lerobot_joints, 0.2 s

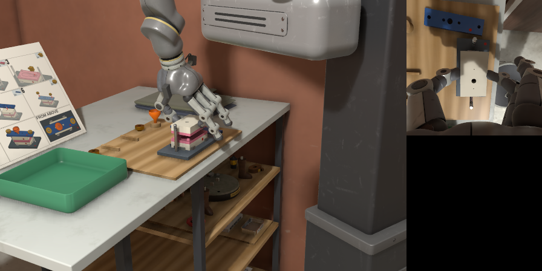R joints -27 61 -22 114 -4 5 168, 539 -41 77, 13 -31 -94, -88 -47 3, 49, tips 0 -38 165, 30 94 176, 0 34 165, -30 95 176. Torso joints 959. Base. Camera -502 586 470, 79 -51 -33, -55 -84 -3
{"j1.pos": -26.6, "j2.pos": 60.9, "j3.pos": -22.4, "j4.pos": 114.2, "j5.pos": -3.7, "j6.pos": 4.9, "j7.pos": 168.3, "grip.pos": 32, "thumb_x.pos": 0.0, "thumb_y.pos": -38.4, "thumb_z.pos": 165.0, "index_x.pos": 30.3, "index_y.pos": 94.4, "index_z.pos": 175.9, "middle_x.pos": 0.0, "middle_y.pos": 34.4, "middle_z.pos": 164.8, "ring_x.pos": -30.3, "ring_y.pos": 95.0, "ring_z.pos": 176.3, "t1.pos": 959.0, "forward.pos": 0.0, "left.pos": 0.0, "turn_left.pos": 0.0}

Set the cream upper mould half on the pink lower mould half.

{"j1.pos": -26.9, "j2.pos": 62.0, "j3.pos": -22.5, "j4.pos": 112.2, "j5.pos": -3.5, "j6.pos": 7.9, "j7.pos": 168.3, "grip.pos": 22, "thumb_x.pos": 0.0, "thumb_y.pos": -18.9, "thumb_z.pos": 157.5, "index_x.pos": 30.3, "index_y.pos": 94.1, "index_z.pos": 176.0, "middle_x.pos": 0.0, "middle_y.pos": 9.1, "middle_z.pos": 155.6, "ring_x.pos": -30.3, "ring_y.pos": 95.7, "ring_z.pos": 175.8, "t1.pos": 959.1, "forward.pos": 0.0, "left.pos": 0.0, "turn_left.pos": 0.0}
